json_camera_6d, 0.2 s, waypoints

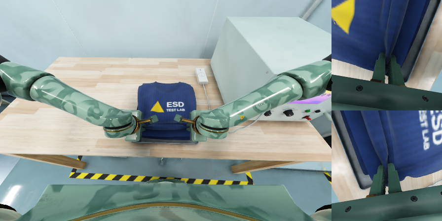R 109 77 511, -12 20 97, 3 -98 21, 7. L -106 77 510, 13 21 97, -2 98 -21, 7. Base. Head 0 56. Camera 535, 0 -57 -82
{"right": {"position": [0.109, 0.077, 0.511], "rotation": [-0.993, -0.052, -0.108, 0.029, -0.978, 0.207], "gripper": 0.007}, "left": {"position": [-0.106, 0.077, 0.510], "rotation": [0.992, -0.011, -0.126, -0.016, 0.977, -0.212], "gripper": 0.007}, "base": [0.000, 0.000, 0.000], "head": [0.001, 0.969]}

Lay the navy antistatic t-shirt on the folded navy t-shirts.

{"right": {"position": [0.109, 0.084, 0.511], "rotation": [-0.993, -0.052, -0.108, 0.028, -0.976, 0.214], "gripper": 0.006}, "left": {"position": [-0.106, 0.084, 0.510], "rotation": [0.992, -0.014, -0.126, -0.016, 0.973, -0.228], "gripper": 0.006}, "base": [0.000, 0.000, 0.000], "head": [0.001, 0.969]}
